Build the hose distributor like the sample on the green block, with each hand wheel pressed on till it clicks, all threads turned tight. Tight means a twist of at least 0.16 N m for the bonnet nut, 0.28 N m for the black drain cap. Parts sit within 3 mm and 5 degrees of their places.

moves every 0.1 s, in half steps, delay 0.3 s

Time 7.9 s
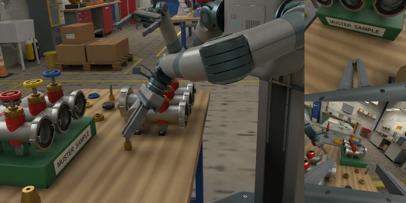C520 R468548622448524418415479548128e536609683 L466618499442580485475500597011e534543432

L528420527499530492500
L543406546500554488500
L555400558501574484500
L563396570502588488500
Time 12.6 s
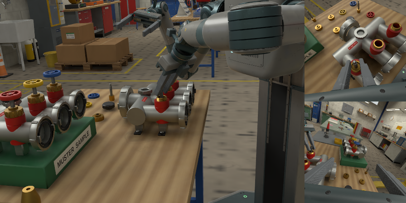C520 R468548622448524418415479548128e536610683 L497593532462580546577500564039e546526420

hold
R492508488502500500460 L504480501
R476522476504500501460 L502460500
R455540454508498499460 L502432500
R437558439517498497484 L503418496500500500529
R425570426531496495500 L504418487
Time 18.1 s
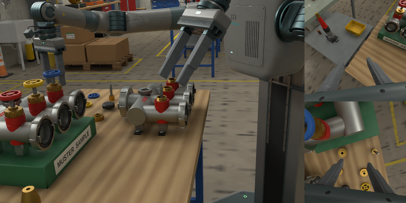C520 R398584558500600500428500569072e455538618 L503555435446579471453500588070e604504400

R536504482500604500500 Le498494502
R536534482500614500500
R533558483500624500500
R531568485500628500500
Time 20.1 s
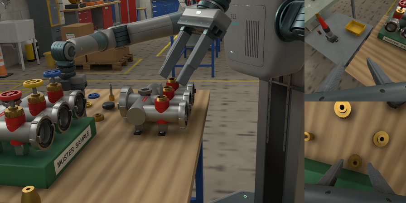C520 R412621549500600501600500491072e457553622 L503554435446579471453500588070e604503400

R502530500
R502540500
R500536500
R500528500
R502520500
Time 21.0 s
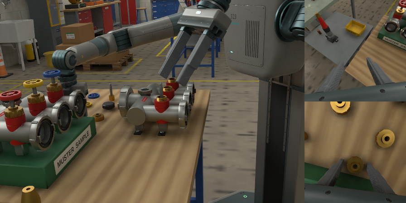C520 R412629549500600501600500491072e457557621 L503554435446579471453500588070e604503400

R502498502498502500460
R502498502500502500460
R500498500500500500460
R500498500500500500490
R500498500500500500490
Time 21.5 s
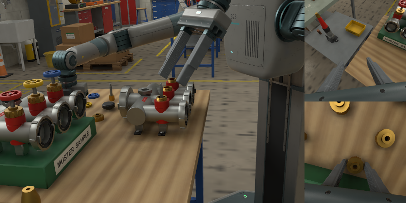C520 R412629549500600500600500491048e457558621 L503554435446579471453500588070e604503400

R502498502500500502490
hold
hold
hold
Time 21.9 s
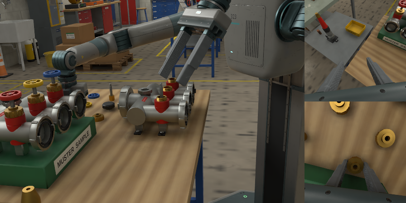C520 R412629549501600500600500490048e457558621 L503554435446579471453500588070e604503400

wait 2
R502480500
R502458500
R502424500
R502402500
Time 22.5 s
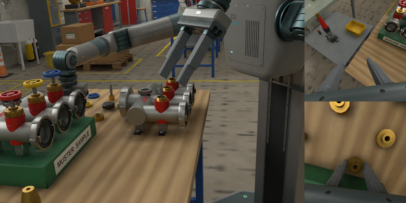C520 R412629549500600500600500490048e457558622 L503554435446579471453500588070e604503400

R502388502
R504382501500494498500
R514384498500474498500
R525390496500448498500
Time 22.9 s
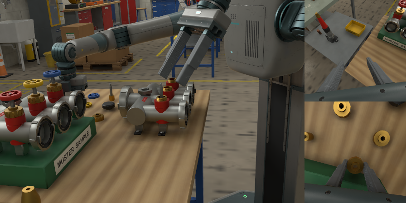C520 R412620549499600500600501490048e457553622 L503554435446579471453500588070e604503400

R539406495500414500500
R548420492500388500500
R550438490500372500500
R550452490500366500500
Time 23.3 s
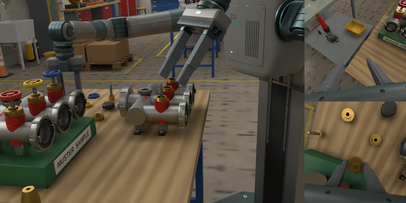C520 R414601549500600500600500503048e456544622 L503554435446579471453500588070e604503400

R550460492500366500500
R550466492500364498500e499468504 Le496504499
R552468493500364498500e501458504
R552470491500364498500e501466504
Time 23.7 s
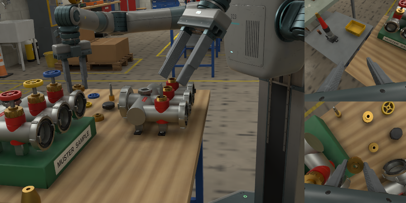C520 R421590547500600500576500565048e455539624 L503554435446579471453500588070e604503400

R554474491500364500500e500482500
R555474489498364500500e500490500
R556478491500364498500e500488498
R556480491500364498500e502468500
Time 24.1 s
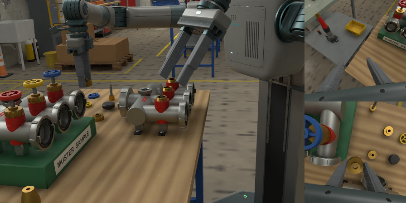C520 R430585545500600500508500600048e456533625 L503555435446579471453500588070e604504400

R557480489500364498500e501472494
R557480489500364498500e501482496
R559482490498364498500e499494492
R559484490500364498500
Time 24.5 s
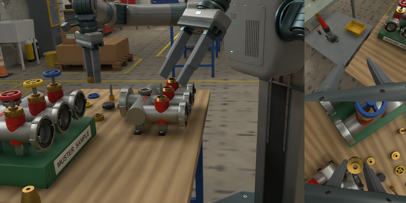C520 R439581544500600500435500576048e456530625 L503555436446579471453500588070e604503400

R559486490500364498500
R557486489500364500500e500484490
R557488489498364500500e501476492
R558488492498364498500e500482488
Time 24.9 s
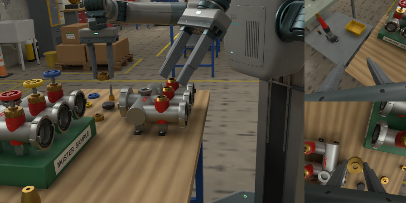C520 R448578542500600500400500507048e456527625 L503554435446579471453500588070e604503400

R560490492500364498500e499494484
R559490490500364498500
R559492490500364500500
R559492490500364500500e499486480
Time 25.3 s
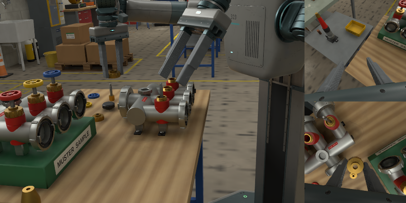C520 R457577539500600500424500434048e456525623 L503554435446579471453500588070e604503400

R559492490500364500500e499482480
R558494492500364498500e500484478
R561494490500364498500e498498475
R559496490500364498500
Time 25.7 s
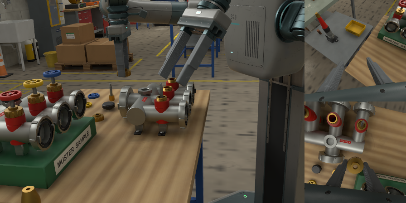C520 R467576537500600500493500400048e456525620 L503555435446579471453500588070e604503400

R561496490500364500500
R565498489500366500500
R571502488500372500500
R577504487500382498500e499512449
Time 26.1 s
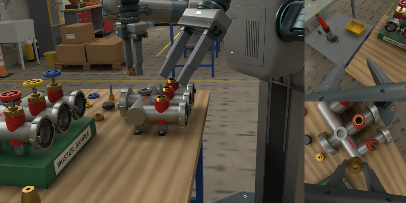C520 R476575536500600500566500425048e455523616 L503555435446579471453500588070e604504400

R577510487500404498500
R573512486500430498500
R554518491500460500500
R535520496500480500500
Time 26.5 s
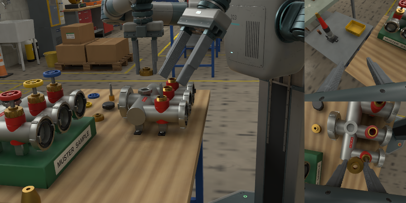C520 R488575533500600500599500490048e455525609 L503554435446579471453500588070e604503400

R516516501
hold
hold
hold
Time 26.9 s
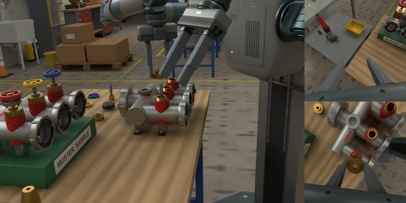C520 R498578531500600501598500521048e455527602 L503555435446579471453500588070e604503400

R502498502
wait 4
R501498504
hold
hold
R500508502
R498516502
R498524502
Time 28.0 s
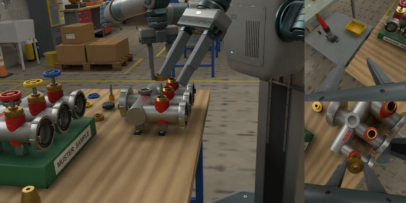C520 R498580531500600500598500522048e455528602 L503554435446579471453500588070e604503400

R500526502498498500500
R502534502498494500500
R502544502500488500500
R502552502500486500500
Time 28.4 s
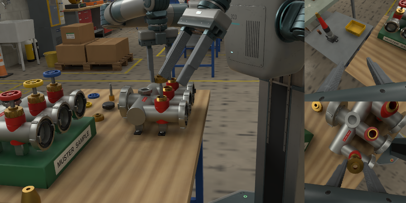C520 R498582531500600501598500522048e455530602 L503554435446579471453500588070e604503400

R502554502500484500500
R502546502500486500500
R502538502500490500500
R502526502
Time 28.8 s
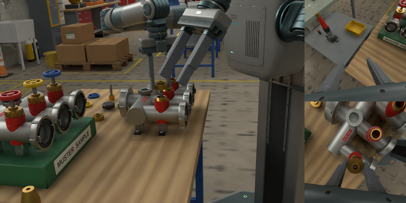C520 R498589531500600500596500527048e455535602 L503554435446579471453500588070e604503400

R502518502
R502510502
hold
hold
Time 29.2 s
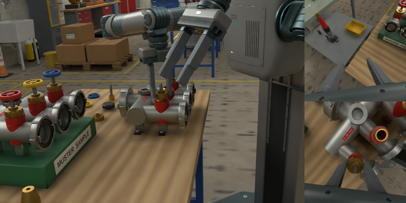C520 R498596531500600501594500533048e455541602 L503554435446579471453500588070e604503400

hold
R502504502500544500504
R502504502500590502500e497498506
R502504502500626502500
R502504502500638502500
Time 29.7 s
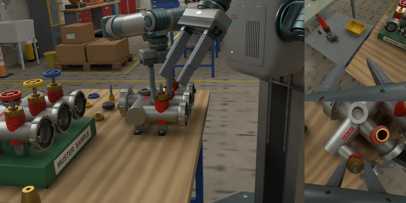C520 R498597531500600500594500533048e455541603 L503554435446579471453500588070e604503400

R502504502500642500500
R502504502500644500500
R502504502500644500500
R502504502500644502500e500496500
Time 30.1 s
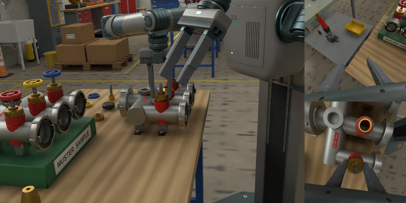C520 R498597531500600500597500476048e455540603 L503554435446579471453500588070e604504400

R502504502500644502500 L502498502
R502504502500644500500
R502504502500644500500
R502504502500644500500
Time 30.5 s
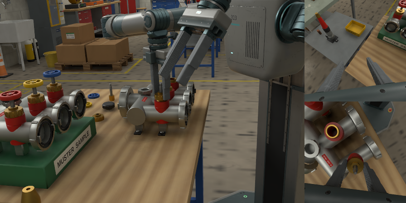C520 R498597531500600500549500413048e455540603 L503554435446579471453500588070e604504400

R502504502500644500500e500498502
R502504502500644500500
R502502502500644500500
R502502502500644500500
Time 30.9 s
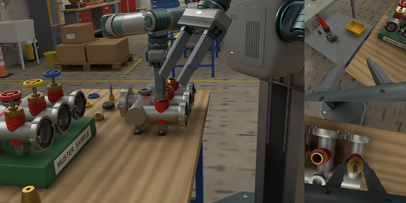C520 R498597531500600500470500405048e455540603 L503554435446579471453500588070e604504400

R502502502500644500500
R502502502500644500500
R502502502500644500500e500496502
R502502502500644500500
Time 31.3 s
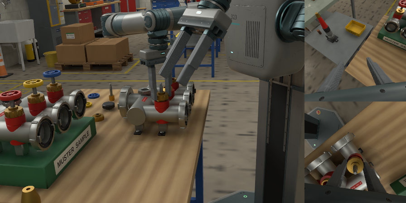C520 R498597531500600500410500457048e455539603 L503554435446579471453500588070e604504400

R502502502500644500500
R502502502500644500500
R502502502500644500500
R502502502500644500500e500496502
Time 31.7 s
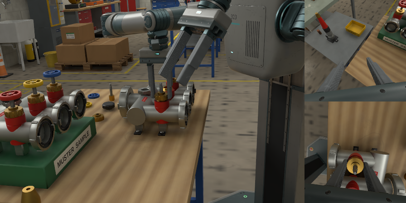C520 R498597531500600500407500537048e455538603 L503554435446579471453500588070e604503400

R502502502502644500500
R502502502502644500500
R502502502502644500500
R502502502502636500500
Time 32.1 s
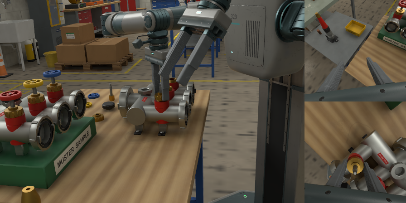C520 R498597531500600500464501593048e455538604 L503554435446579471453500588070e604503400

R501502504502598500500
R501502504502546500510
R501502504500474500500e500496502
R502500502500416500500
